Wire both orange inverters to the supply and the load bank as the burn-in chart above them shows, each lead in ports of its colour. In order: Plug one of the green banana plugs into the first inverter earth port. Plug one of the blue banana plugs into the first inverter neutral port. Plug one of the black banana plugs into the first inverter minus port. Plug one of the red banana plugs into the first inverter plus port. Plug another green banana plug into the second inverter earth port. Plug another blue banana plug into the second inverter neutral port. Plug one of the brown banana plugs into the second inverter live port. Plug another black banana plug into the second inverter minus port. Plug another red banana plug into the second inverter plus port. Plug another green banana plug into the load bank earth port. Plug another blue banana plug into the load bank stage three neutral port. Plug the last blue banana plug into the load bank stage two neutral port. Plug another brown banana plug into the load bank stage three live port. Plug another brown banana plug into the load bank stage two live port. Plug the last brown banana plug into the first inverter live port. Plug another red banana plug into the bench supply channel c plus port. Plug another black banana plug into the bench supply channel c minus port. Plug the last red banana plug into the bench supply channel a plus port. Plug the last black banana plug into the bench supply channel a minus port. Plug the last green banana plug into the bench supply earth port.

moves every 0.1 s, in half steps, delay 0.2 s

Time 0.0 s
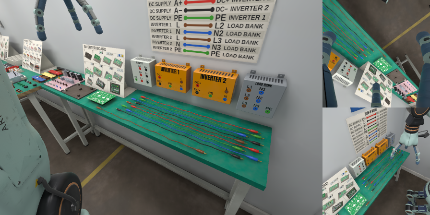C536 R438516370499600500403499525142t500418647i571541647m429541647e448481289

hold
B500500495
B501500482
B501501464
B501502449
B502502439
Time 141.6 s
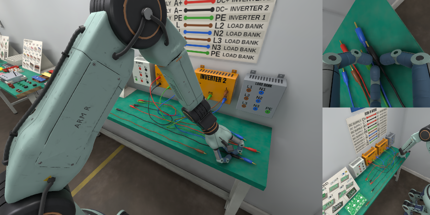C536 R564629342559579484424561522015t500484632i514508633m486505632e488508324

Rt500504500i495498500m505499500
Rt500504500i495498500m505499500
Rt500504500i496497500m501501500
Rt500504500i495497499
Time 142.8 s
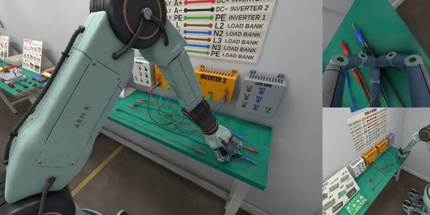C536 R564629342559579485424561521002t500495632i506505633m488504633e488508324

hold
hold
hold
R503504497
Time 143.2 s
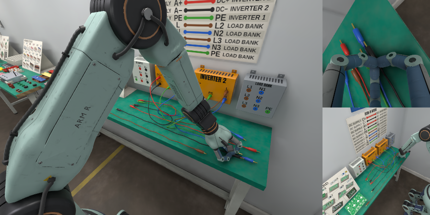C536 R564629342559579484424561521001t500495631i506505633m488503633e488508324

R503498497
R504490495
R503482497
R501478498
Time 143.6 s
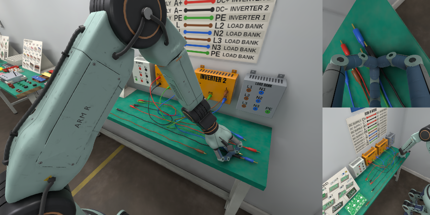C536 R564629342559579484424561521001t500495631i506505633m488503633e488508324

R497476497t500512491
R498474496
R500482497
hold
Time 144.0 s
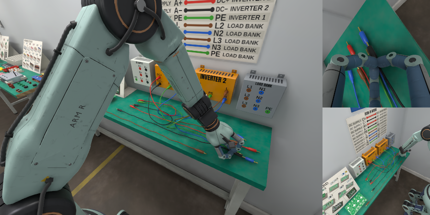C536 R564624341559579484424561521000t500495631i506505633m488502633e486505323

R500500500
Rt500511492i485487485m516495487
Ri485487485
hold
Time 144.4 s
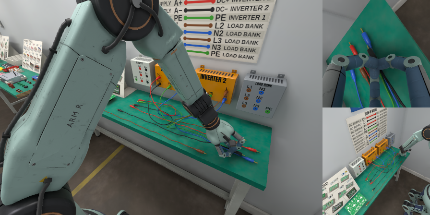C536 R564623341559579483424561521000t500496631i502506631m491502631e485504322

hold
hold
hold
R499482502503504497500t500509493i487489487m514495489
R497464503504510495500t500501497i496494494m507499495
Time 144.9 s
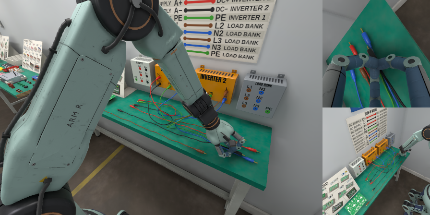C536 R564623341559579483424561521000t500496631i502506631m491502631e485504322

R495458506504524495500t500491501i507501500m498504500
R491468511504536495500t500488502i511503501m495506501
R491504511500536500500i510503502m495506502
R495538506498528506500i507502502m496504502
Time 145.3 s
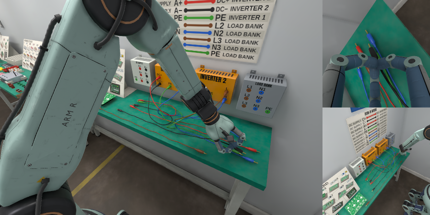C536 R563616341560578480428563530000t500494630i504506631m491502631e482501321

R499542504495516506500
R500530500496506505500
R498516499
hold
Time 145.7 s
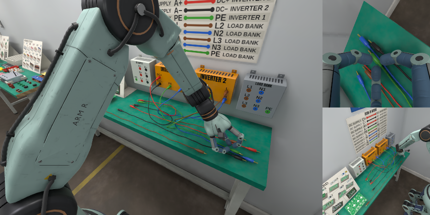C536 R562621343552579467434562544016t500484633i513508633m486508633e485507326

hold
hold
R503510497t500497500i503501500m498501500
R505520494498498499500
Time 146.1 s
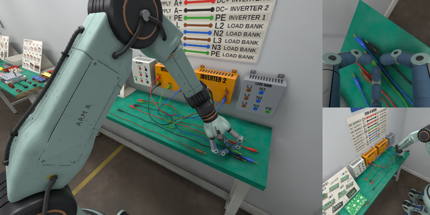C536 R561623343551579466434561544016t500484633i514508633m486508633e486508327

R504522495m498501500
R501518498
R501510498
R504506498
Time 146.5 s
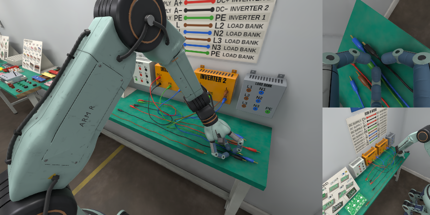C536 R562627342552579466434562543021t500481633i516509633m484509633e488510328

R512502492
R521500487
R527500483
R527500483
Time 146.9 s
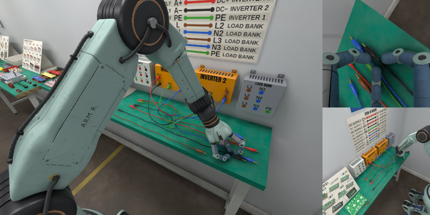C536 R563628341552579466434562543022t500481633i516509633m484509633e489511328

R527500483
R523500485
R512498492
R501496498
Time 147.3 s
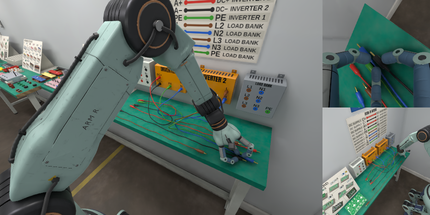C536 R570628337552579466434562543022t500481633i516509633m484509633e492512326

R488494508
R477496515t500501500i499500499m501500500
R476498516t500504498i495497497m504498497
R479502513t500501500i499500500m501500500
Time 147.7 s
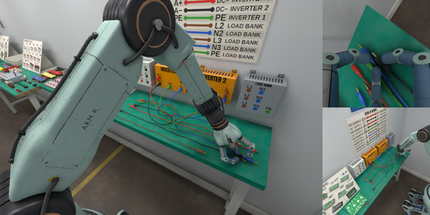C536 R569627338552579466434562543022t500481633i516509633m484509633e492512326

Rt500504498i495497497m505497497
R496502502t500507496i491495494m509495494
R500500500t500501499i498499499m501499499
Rt500503499i496498498m504498498
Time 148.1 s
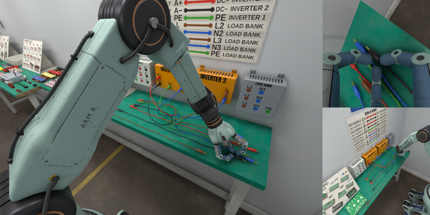C536 R565627340552578466434562543017t500483632i514508632m486508631e490511327

Rt500496504i505503505m495503505
R500506500500502500500t500497503
R502510501
R502516501500502500500
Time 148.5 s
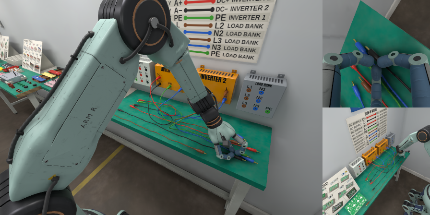C536 R565627340552579466434562543010t500486631i510506630m490506630e490511327

R500516500
R498512499i501500500
Rm499502501
Rt500506500i496498500m504500501
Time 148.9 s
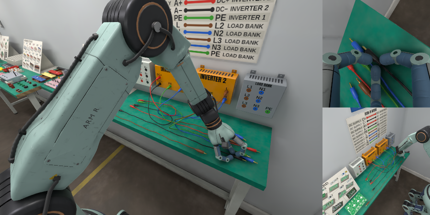C536 R565629340552579466435562544014t500484633i513507633m487506632e491513328

Rt500505500
Rt500505500m504500501
Rt500505500i495498500m505500500
Rt500500499i495498500m505499500
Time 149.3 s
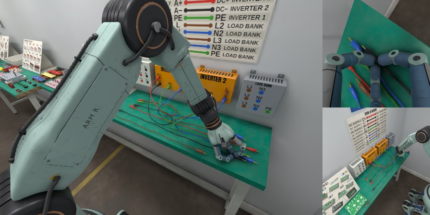C536 R565630340552579466435562544009t500488633i511505633m488505632e491513328

Rt500499500i500500499m505499500
Rt500501499i498499498m501501499
Rt500505498i494497495m506499496
Rt500506497i492497495m507498495
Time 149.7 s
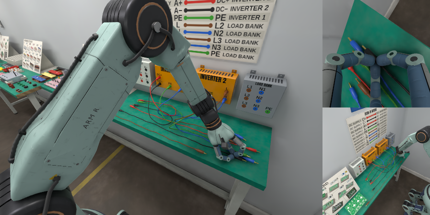C536 R565630340552579466435562544006t500488632i509504633m490504633e491513328

Ri492496495
Rt500505498i491495494m508497495
Rt500504498i491496494m509497494
Ri491496493
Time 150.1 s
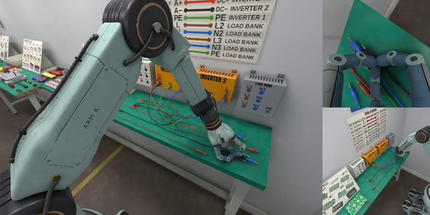C536 R565630340552579466435562544002t500492630i508504633m490503632e491513328

Rt500504498i490495493m510497493
Rt500505498i489495492m511496493
Rt500505497i489494491m512496492
Rt500506497i488494491m513495491
Rt500506496i487493490m513495490
R503502497
R503494497t500507495i486493488m515494488
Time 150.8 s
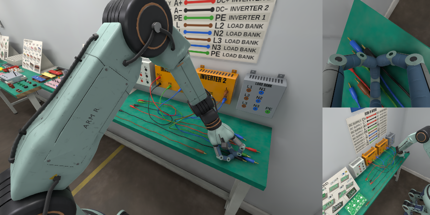C536 R565630340552579466435562544001t500493630i508504633m490503633e491513328

R503486497t500508495i485492487
R501482498i484492487m516493488
R500476500t500509494i484491486m517493486
R500472500i483491485
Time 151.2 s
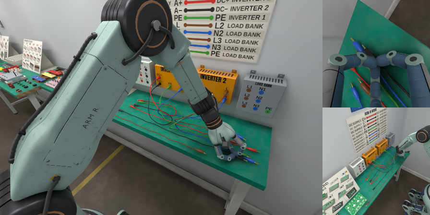C536 R566628340551579466435562544001t500493630i508504633m490503633e490512328

R500478500t500510493i482490484m518492485
hold
Rm519492484
hold
